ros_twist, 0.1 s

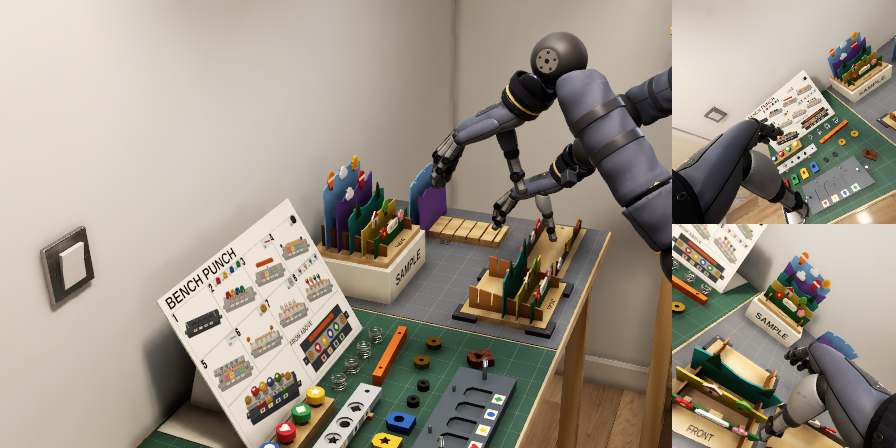R 448 16 144, 7 -1 -100, 100 2 7, 96, tips 15 -12 123, 21 106 124, 4 104 126, -12 100 123, -27 97 106. L 404 459 432, 0 0 -100, -100 0 0, 96, tips 15 12 123, 21 -106 124, 4 -106 125, -13 -107 122, -28 -104 102. Base. Camera 50 1599 929, 42 -80 -43, -89 -45 -4

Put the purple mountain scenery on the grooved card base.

right_twist: {linear: {x: 0.011, y: -0.009, z: 0.024}, angular: {x: 0.00, y: 0.00, z: 0.00}}
right_gripper: {position: 0.087}
right_thumb: {thumb_x: 0.000, thumb_y: 0.082, thumb_z: 0.005}
right_index: {index_x: 0.000, index_y: -0.061, index_z: 0.005}
right_middle: {middle_x: 0.000, middle_y: -0.059, middle_z: -0.004}
right_ring: {ring_x: 0.000, ring_y: -0.076, ring_z: -0.005}
right_little: {little_x: 0.002, little_y: -0.083, little_z: 0.034}
left_twist: {linear: {x: 0.000, y: 0.000, z: 0.000}, angular: {x: 0.00, y: 0.00, z: 0.00}}
left_gripper: {position: 0.096}
left_thumb: {thumb_x: 0.000, thumb_y: 0.000, thumb_z: 0.000}
left_index: {index_x: 0.000, index_y: 0.000, index_z: 0.000}
left_middle: {middle_x: 0.000, middle_y: 0.000, middle_z: 0.000}
left_ring: {ring_x: 0.000, ring_y: 0.000, ring_z: 0.000}
left_little: {little_x: 0.000, little_y: 0.000, little_z: 0.000}
cmd_vel: {linear: {x: 0.000, y: 0.000}, angular: {z: 0.00}}
